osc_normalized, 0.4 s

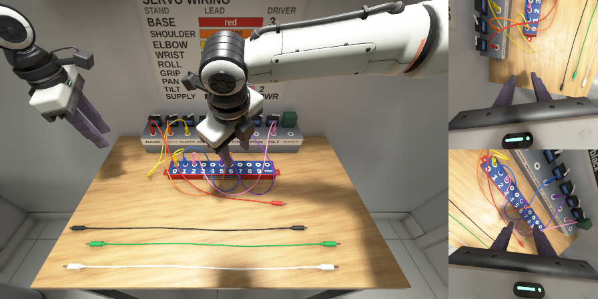R 474 -29 960, 28 -11 -95, 65 -71 27, 53. L 521 321 977, 14 -8 -99, -95 -28 -11, 43. Base. Head 0 46. Camera 151 0 1305, 70 0 -72, 0 -100 0

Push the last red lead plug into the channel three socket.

[-0.098, -0.263, -0.070, -0.285, 0.241, 0.225, 0.22, -0.312, 0.112, -0.095, 0.337, 0.094, -0.086, 0.38, 0.000, 0.000, 0.000, 0.000, 0.000]
